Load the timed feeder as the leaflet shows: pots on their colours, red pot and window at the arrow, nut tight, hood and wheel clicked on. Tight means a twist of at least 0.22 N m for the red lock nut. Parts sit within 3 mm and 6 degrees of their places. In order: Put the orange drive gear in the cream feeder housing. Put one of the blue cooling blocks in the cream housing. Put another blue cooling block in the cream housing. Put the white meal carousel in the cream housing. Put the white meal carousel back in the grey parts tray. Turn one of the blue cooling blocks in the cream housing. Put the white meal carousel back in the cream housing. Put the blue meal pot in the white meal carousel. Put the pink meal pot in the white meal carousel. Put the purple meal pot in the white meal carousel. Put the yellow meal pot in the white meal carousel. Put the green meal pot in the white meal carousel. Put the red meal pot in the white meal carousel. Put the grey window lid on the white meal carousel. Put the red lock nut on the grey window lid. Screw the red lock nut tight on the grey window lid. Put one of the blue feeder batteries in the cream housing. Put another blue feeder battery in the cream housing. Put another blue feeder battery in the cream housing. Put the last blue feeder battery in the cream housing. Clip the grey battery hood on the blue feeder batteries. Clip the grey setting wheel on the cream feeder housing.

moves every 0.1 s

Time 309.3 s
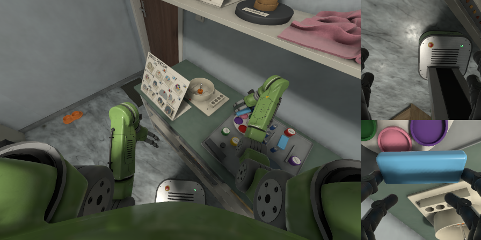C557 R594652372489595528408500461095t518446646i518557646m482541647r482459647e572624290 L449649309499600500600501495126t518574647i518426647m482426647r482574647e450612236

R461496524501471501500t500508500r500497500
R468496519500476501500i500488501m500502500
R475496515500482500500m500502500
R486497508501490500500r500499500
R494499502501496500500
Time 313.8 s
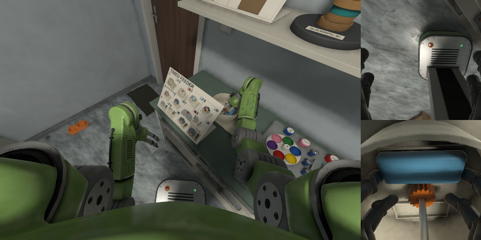C557 R582671381484598513426497433095t518446647i518557646m482541647r482459647e568619300 L449649309499600500600501495126t518574647i518426647m482426647r482574647e450612236

R500500501501500499500t500509500i500486501
R500500500503500499500i500487501m500502500r500497500
R500501498505500500500t500508500m500502500
R501502497507500503500i500487501m500502500
R501501496506500504500t500507500
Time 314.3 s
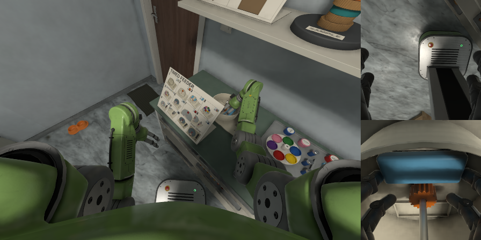C557 R583672381483596520426500433095t518446646i518558646m482543647r482457647e568621297 L449649309499600500600501495126t518574647i518426647m482426647r482574647e450612236

hold
Rt500509501i500485501m500499500r500501500
Rt500510501i500484501m500497500r500503500
Ri500483501m500496500
R500500499t500506500i500491501m500499500r500501500
Rt500501500i500499500m500502500r500498500
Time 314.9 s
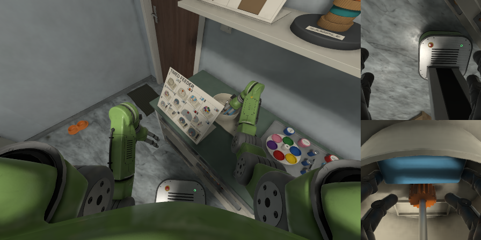C557 R583672380481596521426500433096t518446646i518557646m482541647r482459647e568623295 L449649309499600500600501495126t518574647i518426647m482426647r482574647e450612236

Rt500499500i500501500m500504500r500497500
Rt500498500i500502500m500504500r500496500
Rt500498500i500502500m500504500r500496500
R499498499t500497500i500502500m500504500r500496500
R499493499t500494500i500507500m500512500r500488500
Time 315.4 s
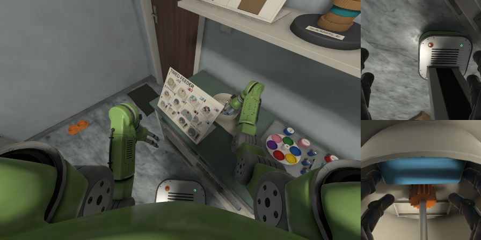C557 R583672380481596521426500433103t518442646i518561646m482547647r482453647e568623295 L449649309499600500600501495126t518574647i518426647m482426647r482574647e450612236

R499485499t500492500i500511500m500517500r500483500
R500475498t500495500i500507500
R502466497500501500500t500499500i500501500
R509463491499507500500i500496500
R520469480499516499500i500496501
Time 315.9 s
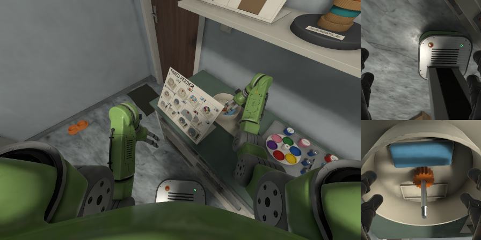C557 R585658378483596522422501438114t518437646i518567646m482563647r482437647e569621296 L449649309499600500600501495126t518574647i518426647m482426647r482574647e450612236

R531479470498524499500i500496500
R537490463497529500500i500497500
R540498462497532500500
R541502461497533499500
R541503462497533499500
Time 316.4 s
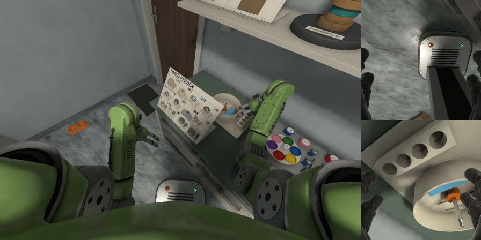C557 R605654360497597524401501486111t518437646i518563646m482563647r482437647e572626286 L449649309499600500600501495126t518574647i518426647m482426647r482574647e450612236

R541503462497533500500
R540503462497533501500
R541502461497533500500
R541502461497534500500
R541502462497534501500
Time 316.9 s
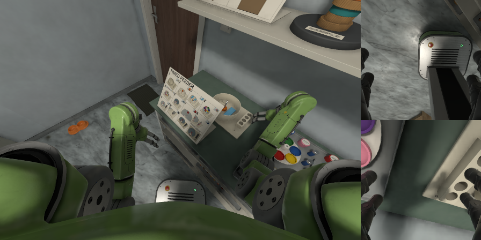C557 R627656341509598518410500544111t518437646i518563646m482563647r482437647e577629277 L449649309499600500600501495126t518574647i518426647m482426647r482574647e450612236

R541502462497534501500
R540502463497534501500
R540502463498534501500
R540502462498533501500
R541501462499533501500
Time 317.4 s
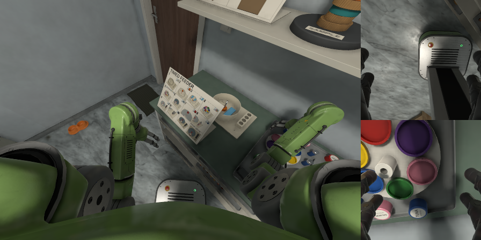C557 R648657322513599508451500587111t518437646i518563646m482563647r482437647e585628273 L449649309499600500600501495126t518574647i518426647m482426647r482574647e450612236

R540502462499533502500
R540501462499533502500
R540501462499532502500
R541501463499532501500
R541501463500531501500
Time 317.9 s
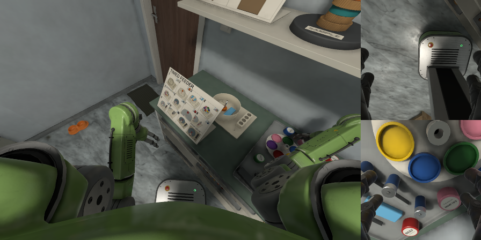C557 R670659303511599499508500600111t518437646i518563646m482563647r482437647e597623269 L449649309499600500600501495126t518574647i518426647m482426647r482574647e450612237

R540501463500531501500
R540501462501531501500
R538501464501529501500
R534502467501526501500
R528505473501521500500
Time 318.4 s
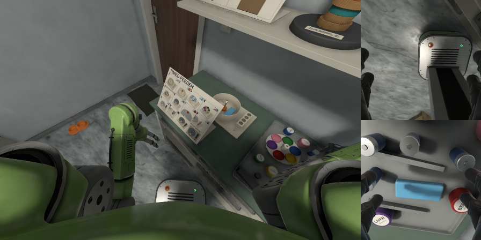C557 R689661285505600495556501583111t518437646i518563646m482563647r482437647e612611264 L449649309499600500600501495126t518574647i518426647m482426647r482574647e449612237

R520509481501515500500
R511509489501509500500
R504504496
R500500499
hold
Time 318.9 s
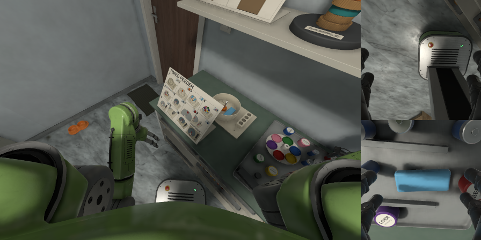C557 R694664281505600496565500576111t518437646i518563646m482563647r482437647e617606262 L449649309499600500600501495126t518574647i518426647m482426647r482574647e449612237

hold
hold
R500506500
R501513500500500499500
R500517501
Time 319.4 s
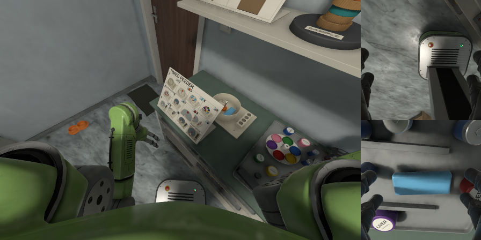C557 R694667281505600495565500576111t518437646i518563646m482563647r482437647e617606262 L449649309499600500600501495126t518574647i518426647m482426647r482574647e450612237

R500516500500499499500
R499515500
R499514500
R499511500
R499507499
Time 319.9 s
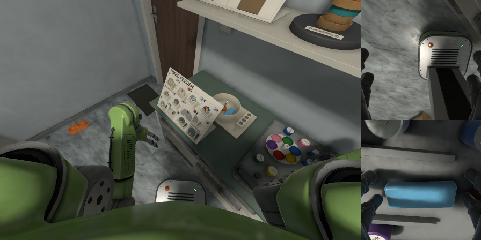C557 R695675281506600495564500576111t518437646i518563646m482563647r482437647e617606263 L449649309499600500600501495126t518574647i518426647m482426647r482574647e450612237

R499502499
hold
R499499499
hold
Rt500503500i500497500m500498500r500502500
Rt500508500i500491500m500492500r500508500
R499500499t500511500i500487500m500489500r500511500
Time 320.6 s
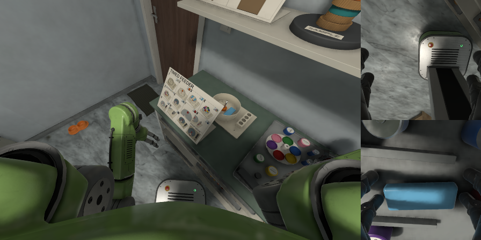C557 R695676281506600495564500576103t518440646i518560646m482560647r482440647e617606262 L449649309499600500600501495126t518574647i518426647m482426647r482574647e450612237

Rt500510500i500488500m500489500r500511500
Ri500494500m500501500r500499500
Ri500499500m500499500r500501500
Rt500499501i500490500m500487501r500513501
Rt500510501i500474498m500470499r500530499
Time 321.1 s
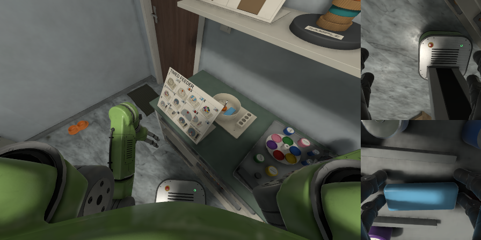C557 R695676281506600495564500576082t518450647i518547646m482556646r482444646e617606262 L449649309499600500600501495126t518574647i518426647m482426647r482574647e450612237

Rt500522499i500460492m500455494r500545494
R498499500t500523498i500465491m500452493r500548493
R498499500t500511499i500486497m500458495r500542495
Rt500482500i500535506m500492500r500508500
Rt500480501m500491500r500509500
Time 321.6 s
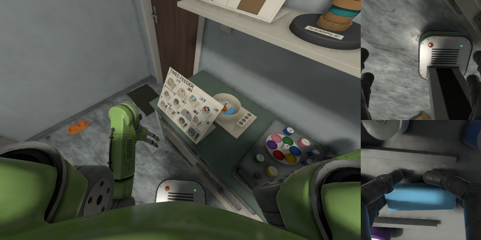C557 R694676281506600495564500576036t518466647i518518643m482555646r482445646e617606263 L449649309499600500600501495126t518574647i518426647m482426647r482574647e449612237

Rm500489500r500511500
Ri500514500m500487500r500513500
Ri500508500m500485500r500515500
R499494499m500484500r500516500
R499486499i500504500m500483500r500517500
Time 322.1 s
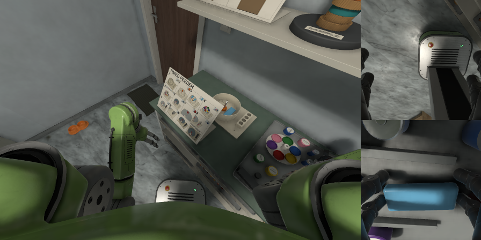C557 R694676281506600496564500577082t518452647i518550647m482555646r482444646e617607262 L449649309499600500600501495126t518574647i518426647m482426647r482574647e449612237

R496476502500498500500i500500499m500481500r500519500
R491468506500495500500i500498500m500480500r500520500
R483467514500490500500i500497500m500479500r500522500
R472470524500483500500m500477499r500523499
R463477531499476500500m500476499r500524499
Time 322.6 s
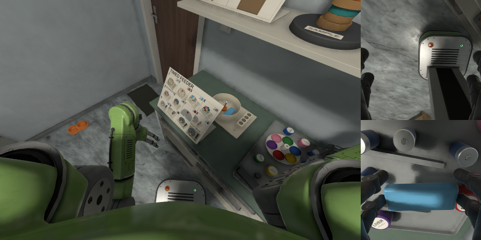C557 R688662287507600497553499585081t518452647i518549647m482555646r482445646e611612264 L449649309499600500600501495126t518574647i518426647m482426647r482574647e449612237

R459485536499473501500m500474499r500526499
R457491538500471501500m500473499r500527499
R457494538500471501500m500472499r500528499
R456494537500470501500m500471498r500529498
R457494537499470501500m500469498r500531498
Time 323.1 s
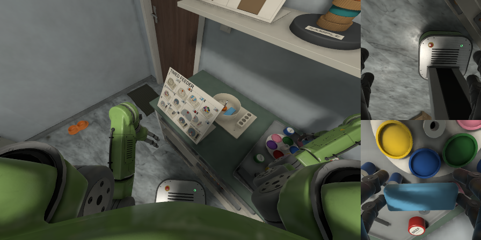C557 R667657306508600500506499600080t518452647i518548647m482555646r482445646e599621270 L449649309499600500600501495126t518574647i518426647m482426647r482574647e450612237

R457494538499469501500m500468498r500532498
R457494538500469501500m500467498r500533498
R457494538500469501500m500466497r500535497
R457493538500469501500m500464497r500536497
R457493537500469501500m500463497r500537497
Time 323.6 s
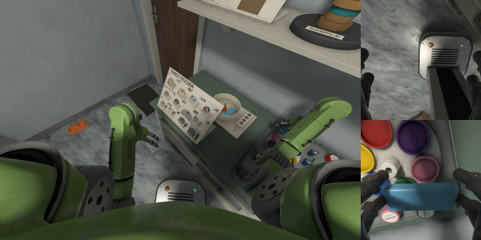C557 R645654326507600503452500588080t518452647i518548647m482555646r482445646e588622277 L449649309499600500600501495126t518574647i518426647m482426647r482574647e450612236

R457494537500469501500m500462496r500538496
R457494537500469501500m500461496r500539496
R457493537501469500500m500460495r500541495
R457493537501469500500m500458495r500542495
R457493537500469500500m500457495r500543494
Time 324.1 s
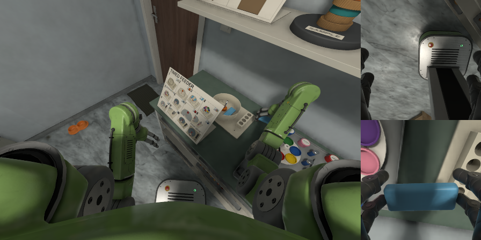C557 R624651345504600506413500549080t518452647i518548647m482555646r482445646e579620284 L449649309499600500600501495126t518574647i518426647m482426647r482574647e450612236

R458492537500470500500m500456494r500544494
R458494536500470501500m500455494r500545494
R458493537501470501500m500454493r500546493
R458493537501470500500
R458493537501471500500
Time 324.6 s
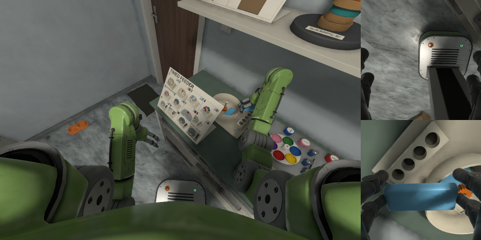C557 R602648365500600506400500497080t518452647i518548647m482555646r482445646e572614295 L449649309499600500600501495126t518574647i518426647m482426647r482574647e450612236

R458493537501471500500
R458494536501471500500
R458495536501472500500
R461500534501474501500
R466507530501477500500
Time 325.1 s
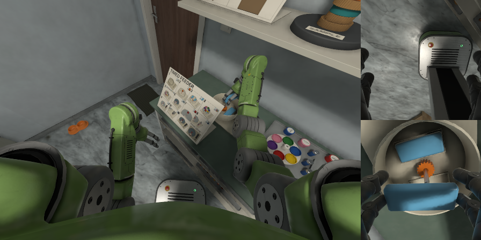C557 R581647384496600505414500448080t518452647i518548647m482555646r482445646e565605308 L449649309499600500600501495126t518574647i518426647m482426647r482574647e450612236

R474514523501483500500
R483519515501489500500
R491516507501495500500
R497509501501498500500
hold
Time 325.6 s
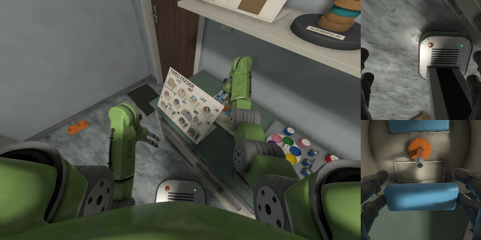C557 R572654391496600504426500433080t518452647i518548647m482555646r482445646e561602313 L449649308499600500600501495126t518574647i518426647m482426647r482574647e450612236

hold
hold
hold
hold
R501499499
hold
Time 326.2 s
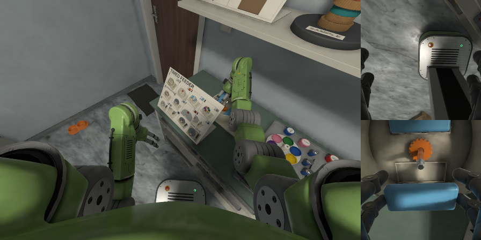C557 R573655391496600505426500433080t518452647i518548647m482555646r482445646e562603313 L449649309499600500600501495126t518574647i518426647m482426647r482574647e450612236

hold
hold
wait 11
R500509498502500503500
R499520497504500505500
R500527497504501506500
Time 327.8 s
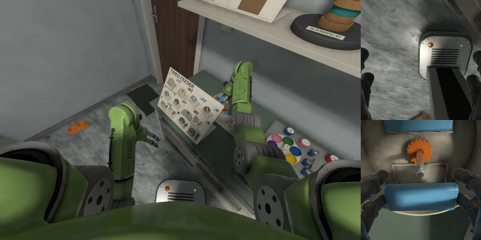C557 R572660391491599508426499433080t518452647i518548647m482555646r482445646e563605311 L449649309499600500600501495126t518574647i518426647m482426647r482574647e450612236

R500526498504501505500
R500525498503500504500
R499524498502500503500e503503496
R500518498
R501510499
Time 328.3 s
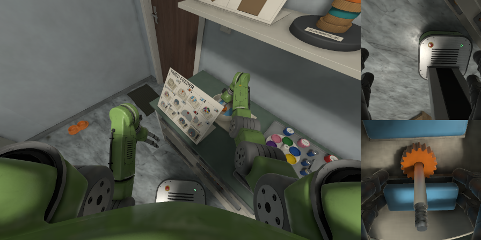C557 R572673391486598511426496433080t518452647i518548647m482555646r482445646e564610308 L449650309499600500600501495126t518574647i518426647m482426647r482574647e450613236

R502505499501500500500
R502501499
R501500498501500498500
R500501498500500495500
R498502499498500494500
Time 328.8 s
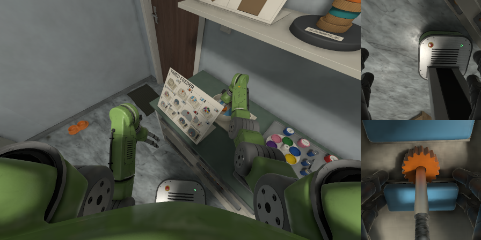C557 R573674391490599511426500433080t518452647i518548647m482555646r482445646e563611308 L449650309499600500600501495126t518574647i518426647m482426647r482574647e450613236

R498502500496500494500
R498501500496500496500
hold
hold
hold
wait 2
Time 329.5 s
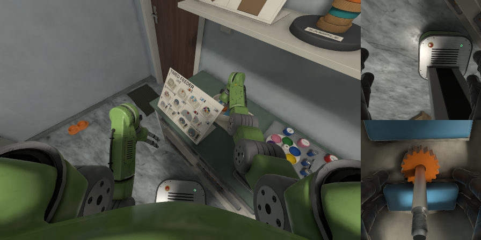C557 R573675391494600507426500433080t518452647i518548647m482555646r482445646e562608311 L449650309499600500600501495126t518574647i518426647m482426647r482574647e450613236

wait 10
Ri500499501
hold
hold
hold
hold
hold
hold
hold
hold
R500500499t500491500i500510500m500461498r500539498
R500501499t500486500i500518499m500467501r500533501
Rt500487500i500521498m500469502r500531502
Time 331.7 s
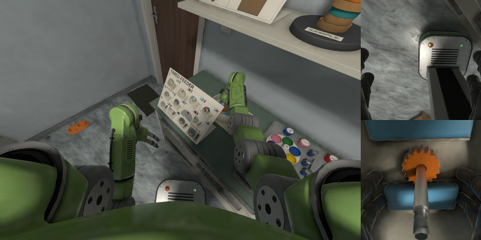C557 R573675391494600507426500433100t518441647i518557647m482555647r482445648e562607311 L449650309499600500600501495126t518574647i518426647m482426647r482574647e450613236

R499500498i500519498m500469502r500530502
Ri500506499m500471501r500528501
R500498498i500497501m500473501r500527501
R500491499i500494501m500475501r500526501
R500481499m500476501r500524501
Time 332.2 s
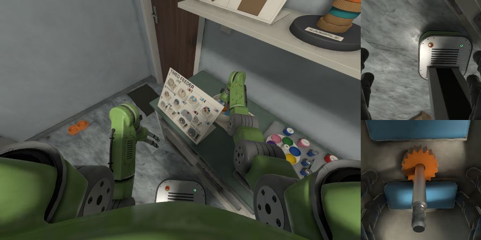C557 R573673391494600507426500433112t518437647i518565647m482555649r482445649e562608310 L449650309499600500600501495126t518574647i518426647m482426647r482574647e450613236

R500468498501501500500i500497500m500478500r500523500
R503462495500502500500m500479500r500521500
R515465485499507500500m500481500r500520500
R527473474499513500500m500482500r500518500
R536484466499517500500m500484500r500516500
